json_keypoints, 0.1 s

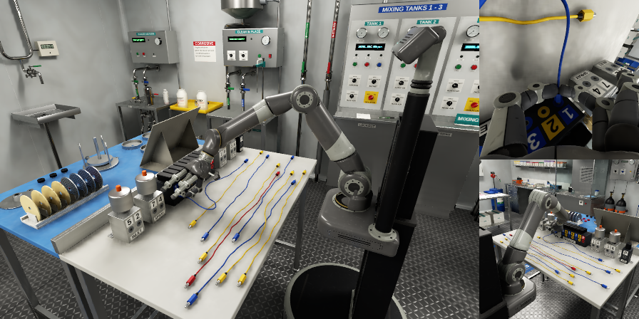R 691 299 50, 25 59 -77, 4 79 61, 0, tips 0 -14 158, 30 109 169, 0 9 161, -30 110 168. Base. Camera 48 1048 668, 41 -81 -42, -90 -45 -2
{"arm": {"points": [660.8, 228.4, 142.4, 690.1, 290.9, 43.7, 690.9, 306.7, 56.0], "thumb": [0.0, -14.0, 158.2], "index": [30.3, 109.4, 168.7], "middle": [0.0, 9.3, 161.0], "ring": [-30.3, 109.7, 168.1]}, "base": [0.0, 0.0, 0.000]}

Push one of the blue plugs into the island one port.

{"arm": {"points": [664.2, 227.9, 143.5, 695.8, 289.7, 45.1, 696.8, 305.5, 57.3], "thumb": [0.0, -10.9, 156.8], "index": [30.3, 107.9, 169.7], "middle": [0.0, 5.1, 158.7], "ring": [-30.3, 107.3, 169.6]}, "base": [-0.1, 0.0, 0.000]}
